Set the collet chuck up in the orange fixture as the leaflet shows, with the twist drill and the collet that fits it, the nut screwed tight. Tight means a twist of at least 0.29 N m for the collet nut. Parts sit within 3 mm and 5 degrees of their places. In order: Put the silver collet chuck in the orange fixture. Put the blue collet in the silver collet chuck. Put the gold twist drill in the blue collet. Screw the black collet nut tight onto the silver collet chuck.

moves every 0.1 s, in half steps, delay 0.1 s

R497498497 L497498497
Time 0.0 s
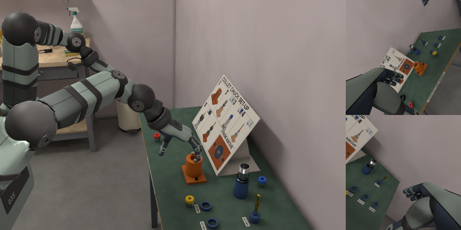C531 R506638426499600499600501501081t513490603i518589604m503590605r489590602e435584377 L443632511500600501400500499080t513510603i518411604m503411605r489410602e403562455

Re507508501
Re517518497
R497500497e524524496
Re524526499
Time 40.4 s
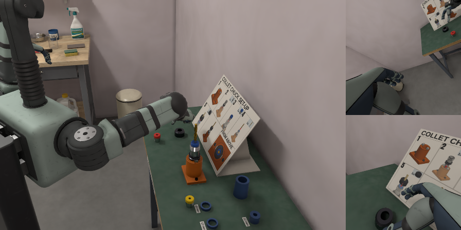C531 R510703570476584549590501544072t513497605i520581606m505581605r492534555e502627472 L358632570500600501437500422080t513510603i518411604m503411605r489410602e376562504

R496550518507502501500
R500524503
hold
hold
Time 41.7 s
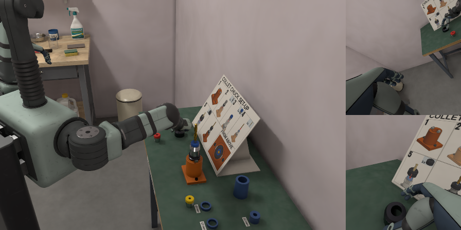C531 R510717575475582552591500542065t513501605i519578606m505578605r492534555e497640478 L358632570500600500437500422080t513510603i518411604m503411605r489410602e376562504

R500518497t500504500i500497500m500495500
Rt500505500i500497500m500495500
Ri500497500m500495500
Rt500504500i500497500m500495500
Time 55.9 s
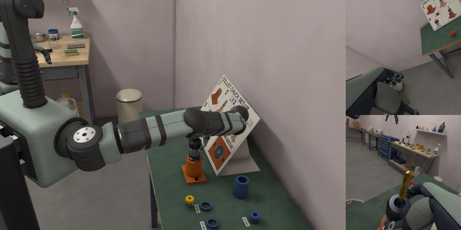C531 R524684503452582468444500583057t513504605i520574606m506574605r491534555e516627447 L359632570499600501437500422080t513510603i518411604m503411605r489410602e376562504

Rt500509500i500491500m500495500
Rt500504500i500501500m500499500
R497498497t500504500
Rt500504499i500497499m500497499
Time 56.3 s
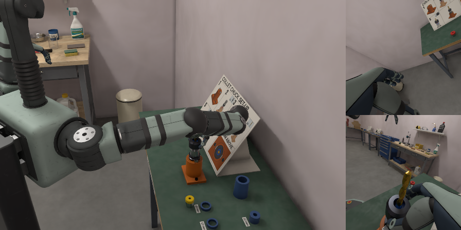C531 R524684503452582468444500583047t513511605i520571606m505570605r491534555e516627447 L359632570499600500437500422080t513510603i518411604m503411605r489410602e376562504

Rt501512498i499492499m500493498r500500498
Rt501519497i499489499m500488498
R497496500500506500500r500500497
R496496501499514501500t502519496i499488499m500488498
R497496500500528500500t502520496i499489499r500500498
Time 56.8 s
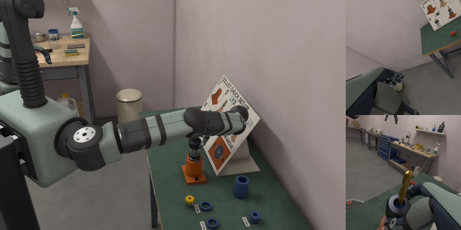C531 R524684503451582470447500585043t512512604i520569605m506568605r491534553e516626446 L359632570499600500437500422080t513510603i518411604m503411605r489410602e376562504

R499496499501544499500i499490499r500500498
R499496496501566499500t502522496i499491499m499491498r500500498
R499496493500586500500e489406441
R499498490501596501500r500501498
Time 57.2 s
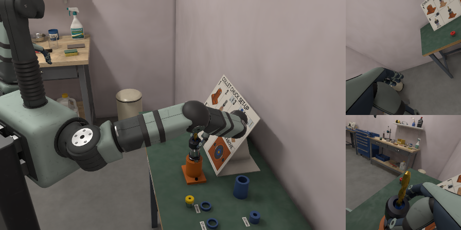C531 R524684503444582486475500597043t512511605i520567605m506567605r491534550e516615440 L359632570499600501437500422080t513510603i518411604m503411605r489410602e376562504

R499498490501596499500
R497498491501596499500
R494498494500596500500r500501498
R494498494500598500500
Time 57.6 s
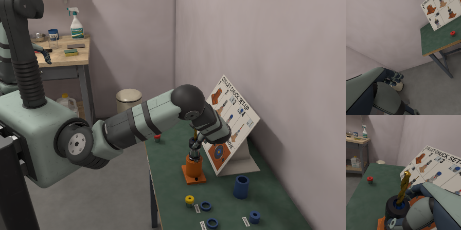C531 R524684502448582526545500590043t512512605i520568605m505567605r491535549e510598426 L359632570500600501437500422080t513510603i518411604m503411605r489410602e376562504

R493498496499598499500
R493498496500586497500
R493498499500570497500e468468562
R494498500500564500500
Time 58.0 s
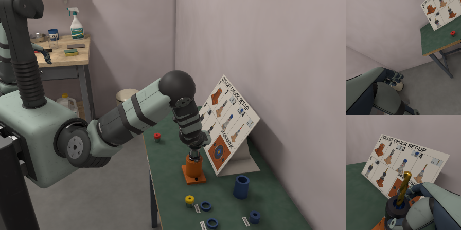C531 R523684502480582553594501535043t512512605i520568605m505567605r491535547e502586431 L359632570499600501437500422080t513510603i518411604m503411605r489410602e376562504

R496498499500560500500
R494498500501558499500
R494498503501558499500
R494498503500562500500
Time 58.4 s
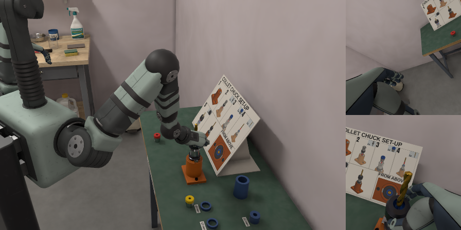C531 R523684502504582557600501492043t512512605i520568605m505567605r491535547e488582455 L359632570499600501437500422080t513510603i518411604m503411605r489410602e376562504

R494496503500574500500
R494498503501586499500t505521496r500501500
R493498504501594499500
R493498504501600499500
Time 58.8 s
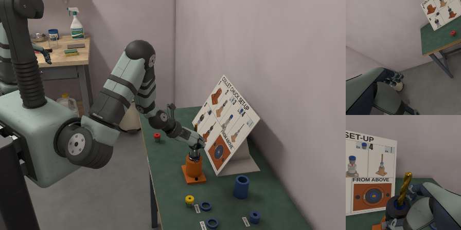C531 R523684502534582546580500441043t511512604i519568605m505567605r491536547e473587475 L358632570500600501437500422080t513510603i518411604m503411605r489410602e376562504

R494498503500600500500
R494498503500596500500
R496498501501580501500
R496498501501556501500
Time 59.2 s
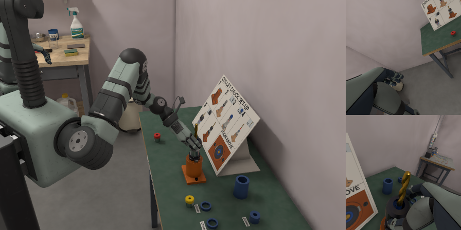C531 R523684502555582517530499405043t512512604i519568605m505567605r491536547e470597484 L358632571500600500437500422080t513510603i518411604m503411605r489410602e376562504

R499498499501530501500
hold
R499498496
hold
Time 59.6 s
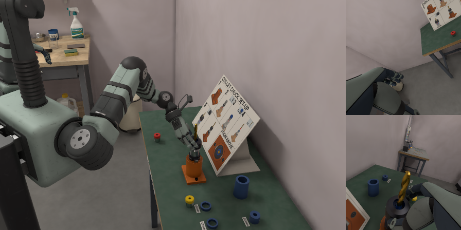C531 R522685503557582502504500400043t512512604i520568605m505567605r491536547e469603488 L358632570500600500437500422080t513510603i518411604m503411605r489410602e376562504

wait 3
R500496494
hold
R500498494500502500500
hold
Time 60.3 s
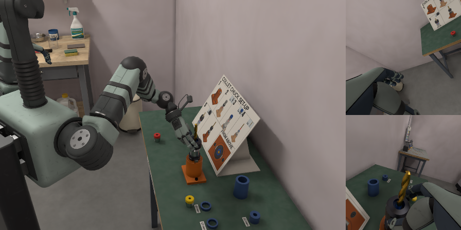C531 R522685502557582502504500400043t512512605i520568605m505567605r491536547e469604488 L358632570500600500437500422080t513510603i518411604m503411605r489410602e376562504

hold
R500498494500496500500t502511499i500495500m500495499
R500498494500490500500t499500500i500499500m500499500
R500498494500478500500t500499500i500501500m500501500
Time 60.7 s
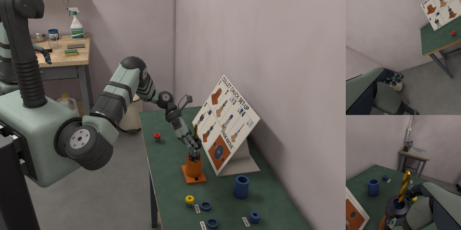C531 R522685502557582504507499400045t513511605i520568606m505567605r491536547e470603488 L358632571500600500437500422080t513510603i518411604m503411605r489410602e376562504

R501496493500462500500
R503498492500436500500t500500499i500501500m500502500
R504500490501416501500t499500500i500501500
R504500490501406501500t499496500i500505500m500505500
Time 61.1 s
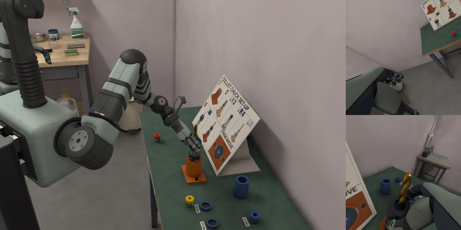C531 R523684502552582523542499409048t513509604i520569605m505569605r491536547e470596483 L358632571500600500437500422080t513510603i518411604m503411605r489410602e376562504

R504498490500406500500t500494500i500505500r500499504
R507498493500406500500t500496500i500503500
R509500494501410501500m501501500r500499504
R507500496501422501500r500499504
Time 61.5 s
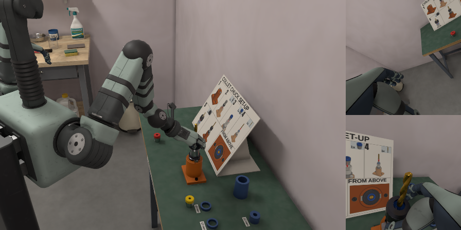C531 R523684502524583551590500457057t512504604i520574605m505574605r491535550e476585471 L358632570500600500437500422080t513510603i518411604m503411605r489410602e376562504

R509498494501436499500t501501500r500499504
R510498496501442499500
R507498499500444500500r500499502
R507498499500442500500
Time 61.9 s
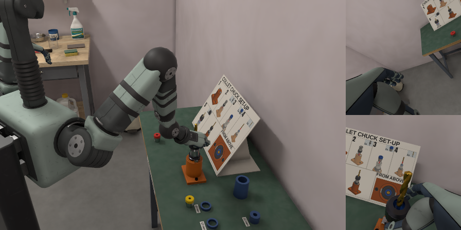C531 R523685502497582557600501503057t513505604i520574605m506574605r491534554e493582448 L359632570500600500437500422080t513510603i518411604m503411605r489410602e376562504

R507498499500440500500
R507498501500434500500
R507500504500420500500
R508498506501408499500
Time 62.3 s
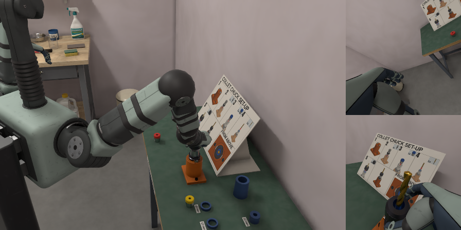C531 R524684502468582547584501555056t513505604i520574605m506574605r491534555e506591424 L359632570500600501437500422080t513510603i518411604m503411605r489410602e376562504

R507498504503404500500
R504500504500404500500
R503498506500404500500
R500498508500404500500
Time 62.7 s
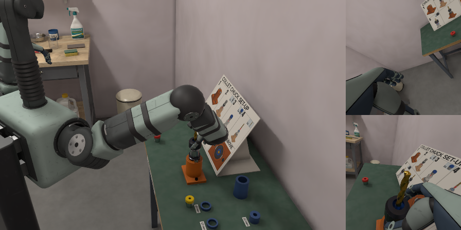C531 R524684503445582516527499596056t513505604i520574605m506574605r491534555e512601428 L359632570499600501437500422080t513510603i518411604m503411605r489410602e376562504

R497498508499406501500
R494498506497414500500
R496498501499432499500
R496498499500454500500
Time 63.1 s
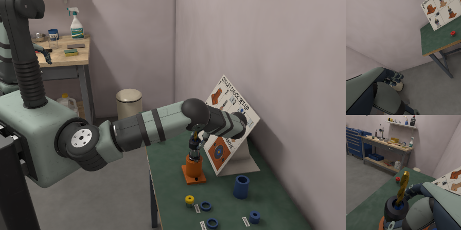C531 R524684503445582483470500596056t513505604i520574605m506574605r491534555e516615439 L359632570499600500437500422080t513510603i518411604m503411605r489410602e376562504

R496498496500478500500
hold
hold
hold
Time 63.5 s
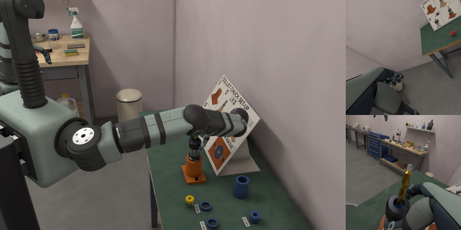C531 R524684503448582475456500590056t513505604i520574605m506574605r491534555e516622444 L359632570500600501437500422080t513510603i518411604m503411605r489410602e376562504

hold
hold
R496498501
R494498503
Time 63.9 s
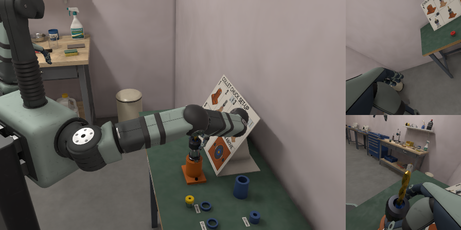C531 R524684503448582475456500590056t513505604i520574605m506574605r491534555e516622444 L359632570499600501437500422080t513510603i518411604m503411605r489410602e376562504

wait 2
Rt500501500
Rt500504500i500497500m500496500
Rt500505500i500493500m500495500
Rt500505500i500494500m500495500
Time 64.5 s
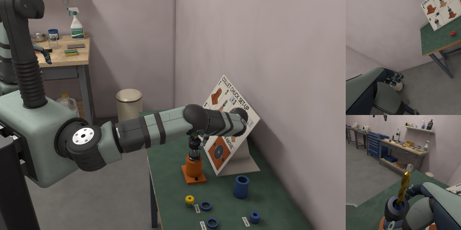C531 R524684503448582475457500590053t513507604i520572605m506572605r491534555e516622444 L359632570499600501437500422080t513510603i518411604m503411605r489410602e376562504

Rt500505500i500496500m500495500
Rt499500500m500498500
Rt500508499i500496499m500497499r500500499
Rt501516498i500492499m500494498r500500498
Rt501521497i499490499m499491498r500500497
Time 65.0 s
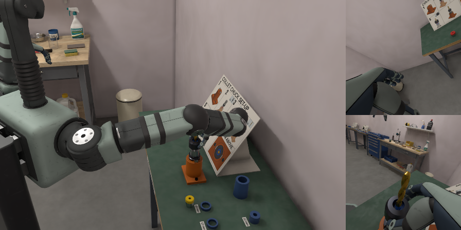C531 R524684503448582475457500590045t513510604i520567605m506567605r491534554e516622444 L359632570499600501437500422080t513510603i518411604m503411605r489410602e376562504

R497498500500504500500
R497498500500512500500t502521496i499488498m500490498r500500498
R497498497500526500500r500500498
R499498496500540500500r500500498
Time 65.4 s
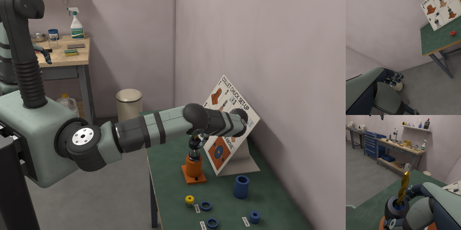C531 R524684503447582478462500593043t512510604i520566605m505566605r491534552e516621443 L359632570499600501437500422080t513510603i518411604m503411605r489410602e376562504

R497498494500560500500i499490499r500500498
R499498493501580501500
R497498491501590499500m499492498r500501498
R496500490501594499500
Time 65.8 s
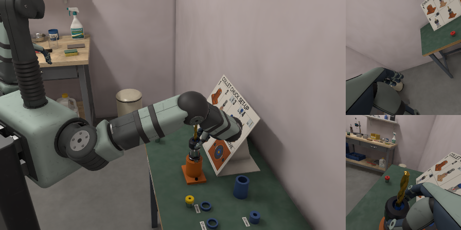C531 R524684503442581506510500599043t512510604i520566605m506565605r491534550e514607435 L359632570499600501437500422080t513510603i518411604m503411605r489410602e376562504

R494500491500594500500
R493500493500592500500t503522496r500501499
R490500496499592499500
R490502496497594500500
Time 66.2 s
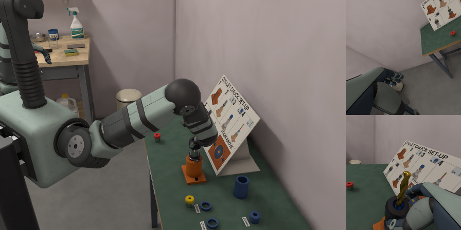C531 R524684502459582541571500570043t512511604i520566605m505566605r491535548e508594425 L359632570499600501437500422080t513510603i518411604m503411605r489410602e376562504

R490500499500584500500r500501499
R492500500501570499500e468472568
R493500501500560500500
R491500503500558500500
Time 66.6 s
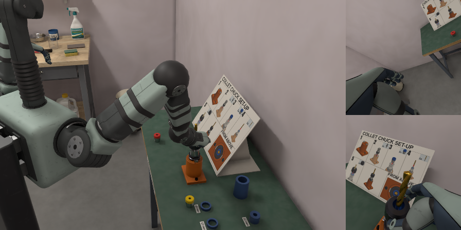C531 R523684502489582556598501519043t512511604i520566606m505566605r491536547e501585433 L359632570499600501437500422080t513510603i518411604m503411605r489410602e376562504

R491500503500558500500
R491500506500556500500
R491498506500554500500
R493498504501546499500
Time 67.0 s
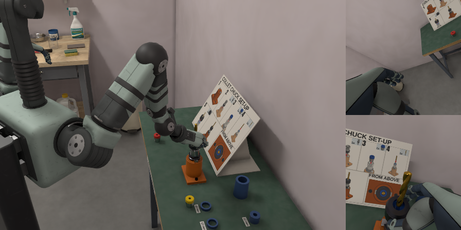C531 R523684502514582555596501474043t512511604i520567606m505566605r491536547e483582462 L358632570499600500437500422080t513510603i518411604m503411605r489410602e376562504

R494500503501538499500
R494500503501534501500
R496500504501534501500
R496500504500532500500
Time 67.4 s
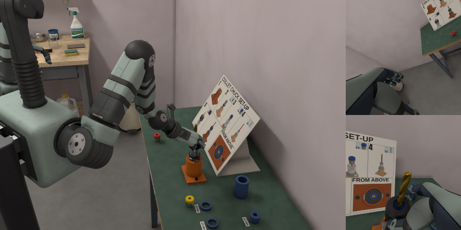C531 R523685502529582550586501449043t511511604i520567606m505566605r491536547e476585471 L359632570499600501437500422080t513510603i518411604m503411605r489410602e376562504

R496500504500532500500t505521496i498489498
R496500504500532500500
R496500504500532500500
R496500504501532501500
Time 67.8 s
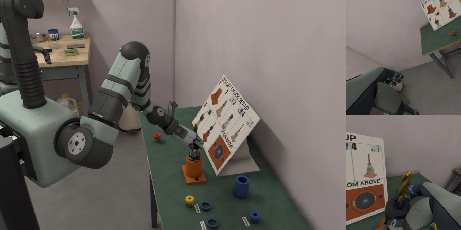C531 R523685502538582542574500433043t512511604i519567605m504566605r491536547e473587475 L358632570500600500437500422080t513510603i518411604m503411605r489410602e376562504

R494500503501532501500
R494500503500530500500
R496500504500536500500
R494500506501560501500
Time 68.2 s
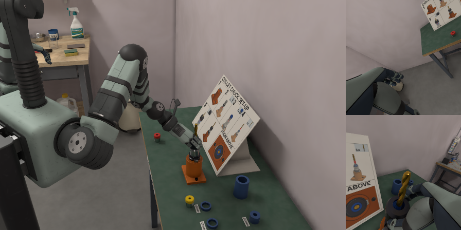C531 R523685502549582530554499416043t512511604i519567605m504566605r491536547e471591480 L358632570500600500437500422080t513510603i518411604m503411605r489410602e376562504

R494500506501576501500
R494500506501558501500
R496500504501532501500
R497500500501518501500
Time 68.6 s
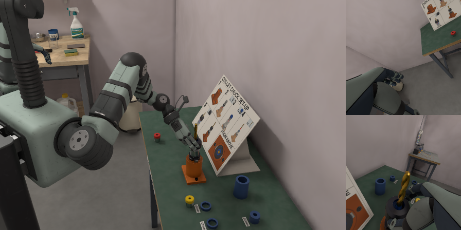C531 R522685503557582510518499402043t512511604i519567605m504567605r491536547e470599486 L359632571500600500437500422080t513510603i518411604m503411605r489410602e376562504

R497500500501516501500
R497500500501516501500
R497500500500514500500
R497500500500508500500
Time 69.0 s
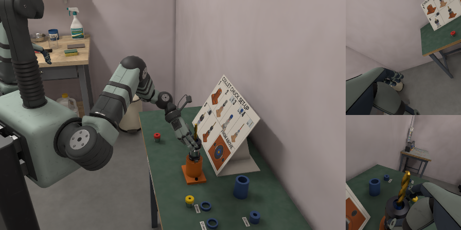C531 R522685502557582503505499400043t512511604i519567605m505567605r491536547e469604488 L358632570500600501437500422080t513510603i518411604m503411605r489410602e376562504

hold
hold
R499500499501496501500t502514498i499491499m501493499
R499498499501490501500t501504500i500497500m500498500
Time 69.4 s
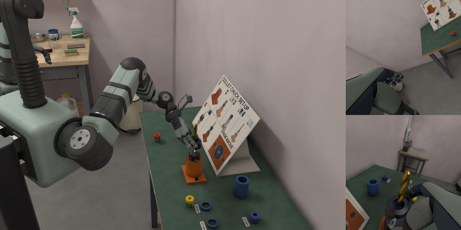C531 R522685503557582502505499400043t513511604i519567605m505567605r491536547e469604488 L358632570500600500437500422080t513510603i518411604m503411605r489410602e376562504

R499498499500478500500t499500500i500501500m500501500
R499498496501462499500t500499500
R501500493501436499500m500501500
R506500492500416500500t500499500i499500500
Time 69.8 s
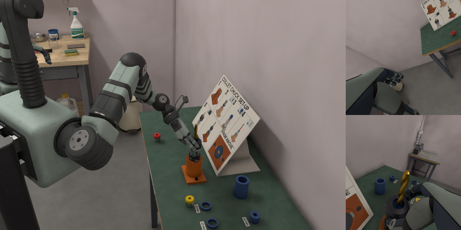C531 R522685503555582519533499406047t513510604i519570605m505569605r491536547e470596484 L358632570500600500437500422080t513510603i518411604m503411605r489410602e376562504

R506500492501406501500t500496500i500502500m500502500
R507498493501404501500t500494500i500505500m500505500r500499503
R509498494500406500500i501505500m501506500r500498505
R509500494500410500500i501503500m501503500r500498506
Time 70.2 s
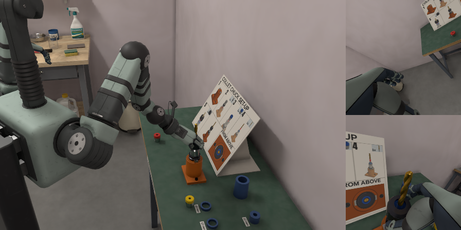C531 R523685502533582546582500442055t513506604i519573605m505573605r491535548e473587475 L358632570500600500437500422080t513510603i518411604m503411605r489410602e376562504

R507500496500422500500t500499500i501499500m501500500e576476409
R509498494501434499500r500500503e578486397
R509498494500440500500m500499500r500500502
R507498496500442500500
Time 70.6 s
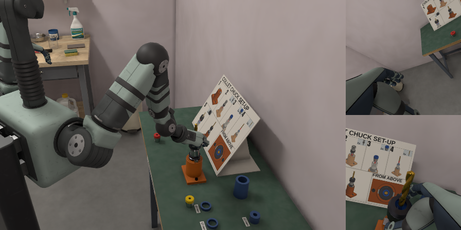C531 R523685502500582557600501499057t513504604i520574605m506574605r491534554e492582450 L359632570500600500437500422080t513510603i518411604m503411605r489410602e376562504

R507498499500442500500t500501500
R507498499500440500500r500500501
R507498501500432500500
R507500504501418501500
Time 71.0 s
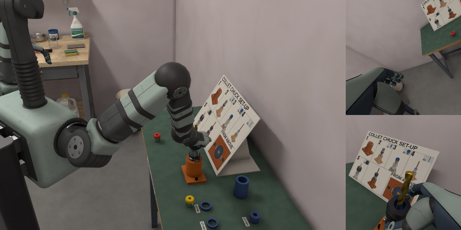C531 R523685502475582551590501543057t513505604i520574605m505574605r491534555e503588428 L359632570500600501437500422080t513510603i518411604m503411605r489410602e376562504

R508500506501408501500
R507500504500404500500
R504498504500404500500
R503498506500404500500
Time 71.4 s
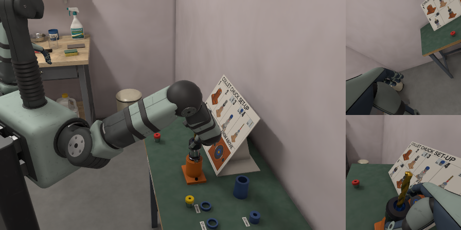C531 R524684503447582524542500591057t513505604i520574605m505574605r491534556e510598428 L359632570499600501437500422080t513510603i518411604m503411605r489410602e376562504

R500498506500406500500
R496498507500406500500
R494498506500414500500
R496500501499432499500
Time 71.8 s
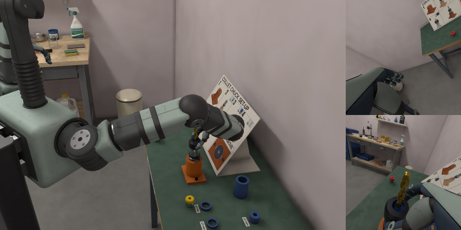C531 R524684504443582490482499598056t513505604i520574605m505574605r491534556e515611437 L359632570499600501437500422080t513510603i518411604m503411605r489410602e376562504

R496500499499458499500
R496498499500482500500
hold
hold
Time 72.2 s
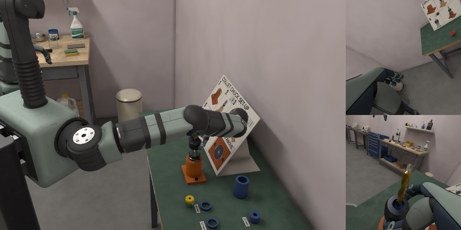C531 R524685504448582475457500590056t513505604i520574605m505574605r491534556e516623444 L359632570499600501437500422080t513510603i518411604m503411605r489410602e376562504

R497498497
Rt500504500i500497500m500497500
Rt500506500i500494500m500495500
Rt499506500i500495500m500495500
